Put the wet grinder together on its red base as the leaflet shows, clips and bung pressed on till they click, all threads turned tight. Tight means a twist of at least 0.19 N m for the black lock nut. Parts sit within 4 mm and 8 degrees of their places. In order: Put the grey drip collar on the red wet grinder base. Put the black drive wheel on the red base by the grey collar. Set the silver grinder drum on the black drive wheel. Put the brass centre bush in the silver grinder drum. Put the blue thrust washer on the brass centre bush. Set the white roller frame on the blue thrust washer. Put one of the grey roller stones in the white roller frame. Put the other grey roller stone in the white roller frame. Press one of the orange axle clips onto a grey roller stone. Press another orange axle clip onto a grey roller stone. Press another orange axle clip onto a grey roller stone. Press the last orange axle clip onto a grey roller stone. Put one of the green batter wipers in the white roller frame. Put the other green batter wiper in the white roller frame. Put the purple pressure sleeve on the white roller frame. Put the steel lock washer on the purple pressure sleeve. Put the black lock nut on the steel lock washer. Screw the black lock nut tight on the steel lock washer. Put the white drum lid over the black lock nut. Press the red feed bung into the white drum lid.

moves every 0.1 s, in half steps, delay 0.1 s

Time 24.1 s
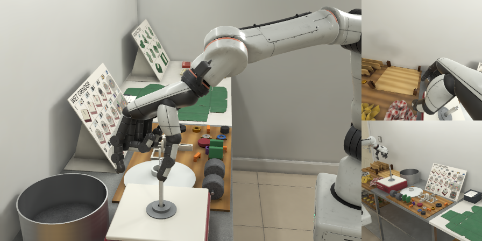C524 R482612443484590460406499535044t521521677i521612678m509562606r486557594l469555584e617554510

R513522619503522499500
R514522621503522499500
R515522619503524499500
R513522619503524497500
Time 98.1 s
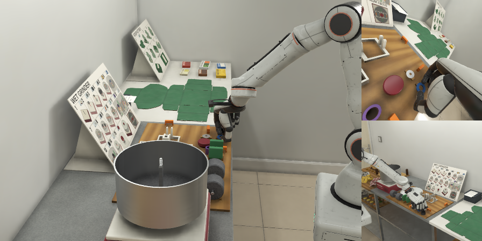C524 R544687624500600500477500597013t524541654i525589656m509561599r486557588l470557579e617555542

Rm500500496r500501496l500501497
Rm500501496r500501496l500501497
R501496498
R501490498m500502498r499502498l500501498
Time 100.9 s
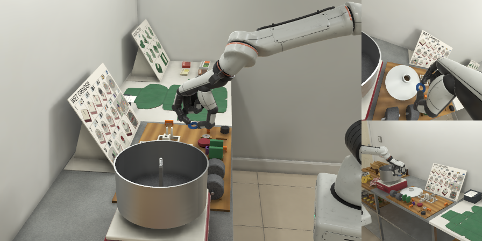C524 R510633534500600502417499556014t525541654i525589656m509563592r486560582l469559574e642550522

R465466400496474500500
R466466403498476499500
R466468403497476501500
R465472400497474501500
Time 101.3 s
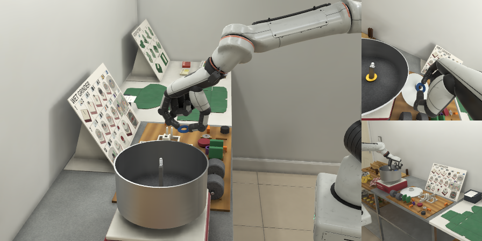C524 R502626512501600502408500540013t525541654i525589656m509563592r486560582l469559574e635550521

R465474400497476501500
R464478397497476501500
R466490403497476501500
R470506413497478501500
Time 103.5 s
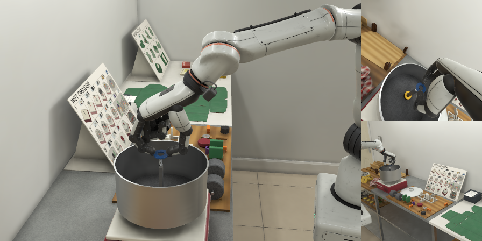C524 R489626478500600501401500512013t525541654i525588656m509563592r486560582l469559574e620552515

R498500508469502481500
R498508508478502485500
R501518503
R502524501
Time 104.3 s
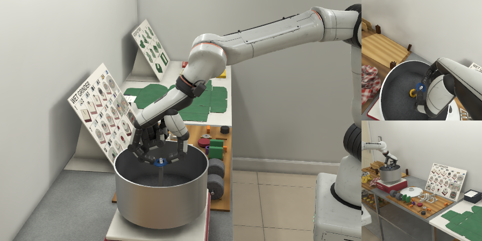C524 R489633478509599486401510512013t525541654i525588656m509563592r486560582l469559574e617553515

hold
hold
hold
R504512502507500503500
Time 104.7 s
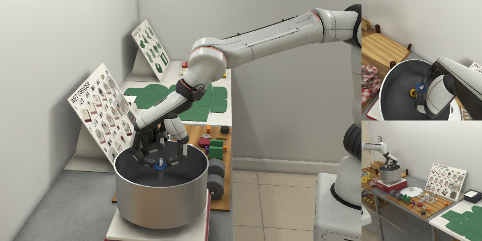C524 R489634478508599486401510512013t525541654i525588656m509563592r486560582l469559574e616553515

R504528500514500509500
R505542498514500513500
R504544500508498512500
R504542502494498508500
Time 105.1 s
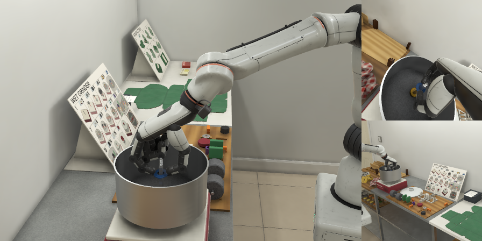C524 R489643478501600494401502512013t525541654i525588656m509563592r486560582l469559574e618553515

R503536503484500506500
R504530506480500504500
R504526506480500504500
R502522505488502503500
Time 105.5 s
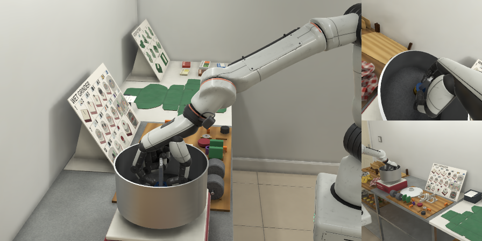C524 R489650478498598482401500511013t525541654i525588656m509563592r486560582l469559574e619553516

R501516503
R502508501498500499500
hold
hold
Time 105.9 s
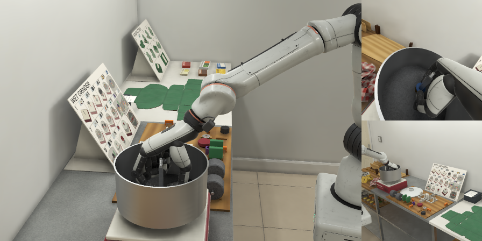C524 R489653478498598480401500512013t525541654i525588656m509563592r486560582l469559574e618553516

hold
Rt500501500i500498500
Rt501500500i500499500
Rt500499500i500501500
Rt500498500i500502500
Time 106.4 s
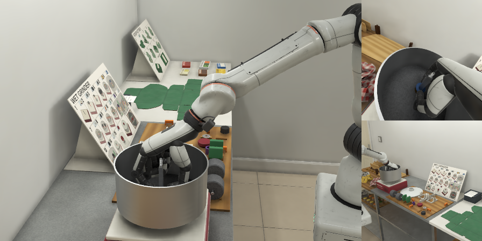C524 R489653478498598480401500512014t525541655i525588657m509563592r486560582l469559574e618553516

Rt499497500i499503500
Rt499495500i499507500m500499503r500499503l500499502
Rt499495500i499508500m500499508r500498506l500498505
Rt499497500m500499510r500499505l500499505
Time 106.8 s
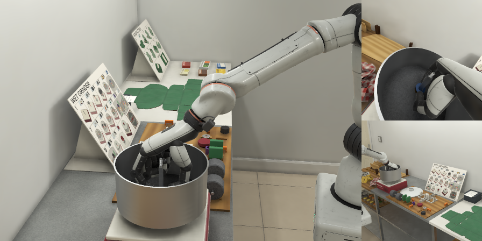C524 R489653478498598480401500512021t524537655i524594657m509563594r486559584l469558575e618553516

Rm500500508r500500505l501498507
Rm500500505r500501504l501498504
Rm500500503r500500503l501499504
Rr500500503
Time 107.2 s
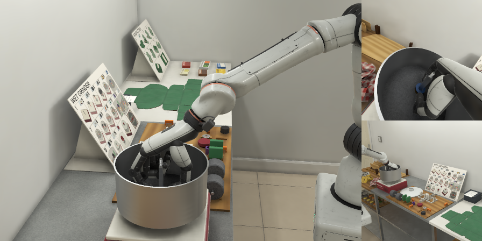C524 R489653478498598480401500512024t524534655i524598657m509562604r486558591l469555583e618553516

hold
Rr500499502
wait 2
R502484501
R502466501
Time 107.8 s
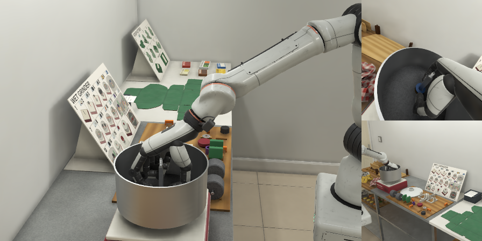C524 R489653478498598480401501512024t523535655i524598657m509562605r486557594l470556584e618553516

R502442501
R503428503
R504420502
R502422501
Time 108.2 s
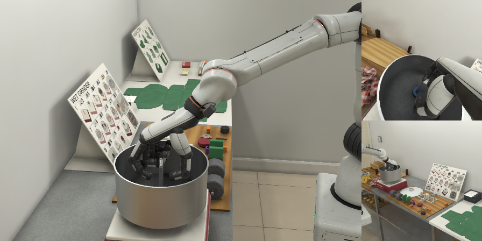C524 R489640478498598480401500512024t523535655i524598657m509562605r486557594l470556584e622552517

R502442501
R501462503
R501482503
R502494501
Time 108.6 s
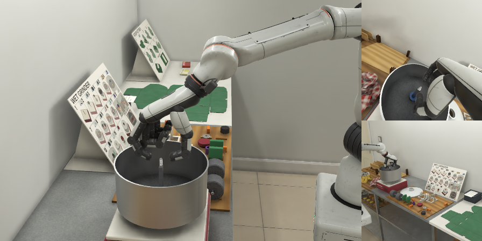C524 R489629478498598480401500512024t523535655i524598657m509562605r486557594l470556584e624551518

hold
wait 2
Rt500497505i500506507m499500506
Rt500484517i501521519m498501529
Rt500467522i506538520m498530559
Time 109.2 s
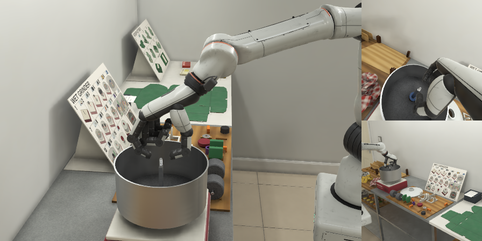C524 R489629478498598480401500512029t523532658i523603663m508561610r486557594l470556584e624551518

Rt502457514i509539510m500577562
Rt499470503i507524500m502573537
Rt498486498i505509498m502546509
Rt497494498m501521499
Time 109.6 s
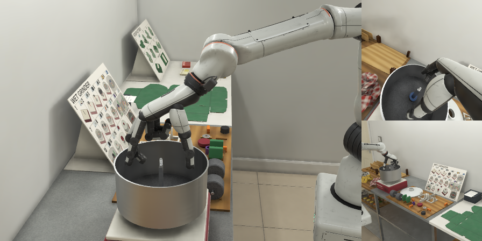C524 R489629478498598480401500512131t524488676i532645678m508635678r486557594l470556584e624551518

hold
hold
Rm500502500
hold
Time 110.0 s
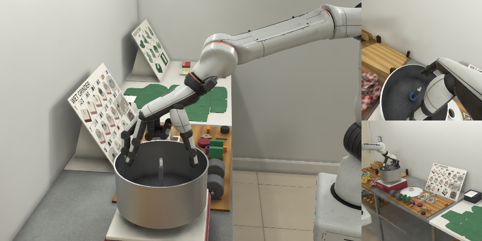C524 R489629478498598480401500512136t521484675i533643679m509650678r486557594l470556584e624551518

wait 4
R502480505t500512502i500499499m500494500
R501462512t500517502i500493499m500489500
R501448531502500501500t500516501i500494499m500487500
R502450554t500512500i500496498m500487500
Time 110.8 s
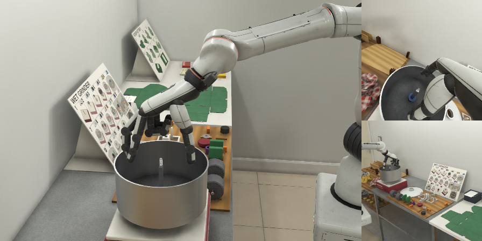C524 R489624480498598480401500512119t522498677i533636680m509641678r486557594l470556584e625551518

R500466577504500500500t500512500i500493499m500487500
R499488592504500500500t500514500i500489500m500488500
R500506595504500500500t500513500i501488500m500488500
R501516598504500500500t500510500i500488500m500488500
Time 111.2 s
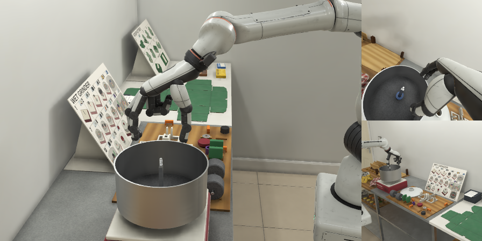C524 R489618497498598483401500512090t522514677i533626678m509624678r486557594l470556584e627551521

R500524595504500500500t500509500i500489500m500488500
R499526592506502501500t500508500i500488500m500488500
R501530593506502501500t500508500i500488500m500488500
R503532589504500500500t500508500i500488500m500489500
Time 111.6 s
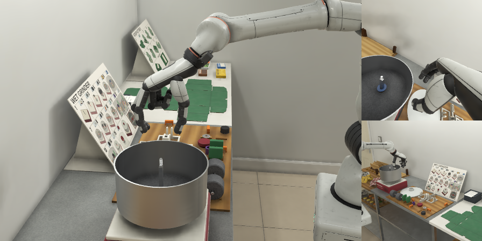C524 R489624518498599486401499512063t522526677i534611678m509608678r486557594l470556584e627551523

R501534589505500498500t500498500i500499500m501500500
R500534590507500499500t500508498i500496499m500496499r500500498l501500499
R500530590506500501500t500501500i500497500m500498500r500500501l501500501
R500530590506502501500t500503500i500495500m500496500r500500501
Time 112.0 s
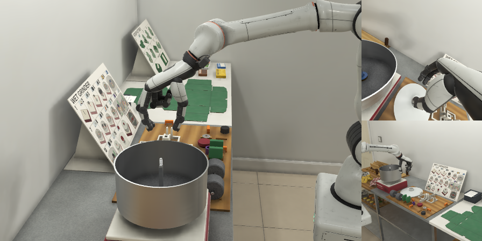C524 R489631538499599489401500511049t522532676i534603678m509601677r486557593l470556584e623551526

R500532590506502501500t500501501i500496501m500498501r500500501l500500501
R501532589t501512498i499495499m500495499r500500498l500500498
R500532590506500501500t500501500i500499500m500499500r500500499l500500499
R500532590t499499500l500500501
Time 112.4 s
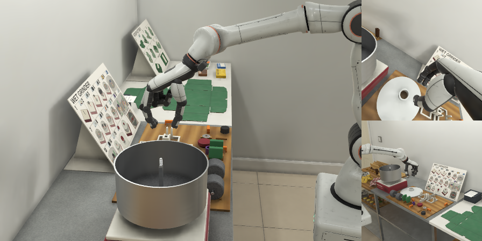C524 R489639558499600492401500512037t522539676i533597678m509597677r486557593l470556584e618553530

R500534590506500501500r500500501l500500501
R501536589506502501500
R503536585506502501500
R501540584
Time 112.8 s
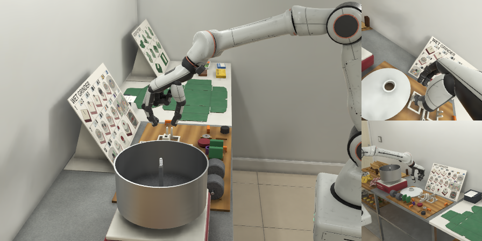C524 R489647578499600496401499512042t521535676i533598678m509598678r486557594l469556585e612556537

R501544584506500501500
R501548580
R500554571505500503500
R501558560
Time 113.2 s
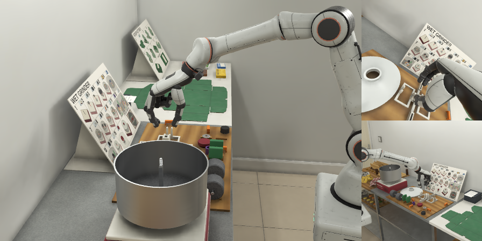C524 R489657596499600499401499512042t521535676i533598678m509598678r486557594l469556585e605561546

R502550538
R502536519502502501500
R503518503
hold
